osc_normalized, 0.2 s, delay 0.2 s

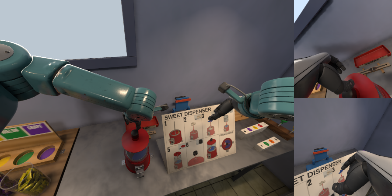R 450 -270 312, 29 29 -91, 70 -72 0, 29, tips 16 17 124, 15 78 126, 7 44 74. L 450 62 239, 0 0 -100, -81 -59 0, 39, tips 25 -26 123, 21 -79 125, 4 -79 125. Base. Camera 158 0 596, 82 0 -58, 0 -100 0

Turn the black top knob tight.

[0.000, 0.000, 0.000, 0.000, 0.000, 0.000, 0.39, 0.000, 0.000, 0.000, 0.000, 0.000, 0.000, 0.000, 0.000, 0.000, -0.083, -0.031, -0.019, 0.000, 0.000, 0.000, -0.19, -0.006, 0.025, -0.005, 0.000, 0.000, 0.000, 0.000, 0.000, 0.000, 0.000, 0.000, 0.000]
